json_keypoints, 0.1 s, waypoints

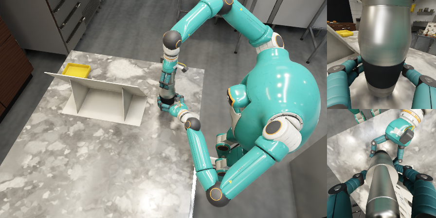R 476 -3 1120, 1 1 -100, 32 95 1, 58, tips 0 -38 145, 12 36 146, -12 39 147. L 480 -1 994, 59 -76 -26, -79 -61 0, 71, tips 0 46 145, 12 -42 147, -12 -41 146. Base. Camera 409 697 1912, 7 -56 -82, -99 -16 2
{"right": {"points": [475.4, -4.3, 1239.6, 463.3, -40.2, 1119.2, 488.7, 33.9, 1120.0], "thumb": [0.0, -38.2, 145.0], "index": [11.5, 35.6, 146.3], "middle": [-11.5, 38.9, 146.5]}, "left": {"points": [408.8, 90.8, 1025.4, 444.1, -28.6, 994.2, 515.8, 27.2, 994.3], "thumb": [0.0, 46.4, 144.8], "index": [11.5, -41.8, 146.7], "middle": [-11.5, -41.5, 146.3]}, "base": [0.0, 0.0, 0.000]}

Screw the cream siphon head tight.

{"right": {"points": [476.4, -3.7, 1239.3, 463.7, -32.1, 1119.0, 490.5, 26.7, 1119.7], "thumb": [0.0, -20.2, 141.0], "index": [11.5, 21.6, 143.4], "middle": [-11.5, 23.3, 143.5]}, "left": {"points": [407.9, 89.7, 1025.7, 448.9, -25.3, 994.6, 509.5, 21.8, 995.0], "thumb": [0.0, 8.9, 136.9], "index": [11.5, -11.0, 139.6], "middle": [-11.5, -9.8, 140.2]}, "base": [0.5, -0.2, 0.000]}
